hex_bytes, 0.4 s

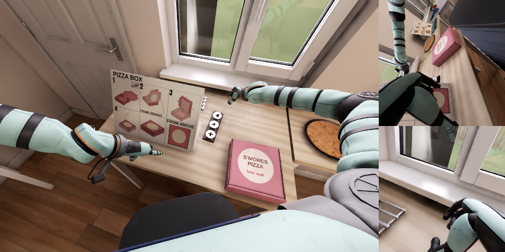R 213 529 567, -48 87 15, 31 0 95, 24, tips 13 14 91, 13 65 91, 5 37 63. L -146 462 208, -5 98 20, -97 0 -24, 61, tips 13 10 103, 13 -89 104, 5 -37 62. Base. Head -12 52. Camera 1480, 0 81 59, 100 0 0

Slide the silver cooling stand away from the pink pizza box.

81D7F28057FC7F77FEB398008008008008008008008008007FA8238068078027FE3F18008008008008008008008008008578C891E800800
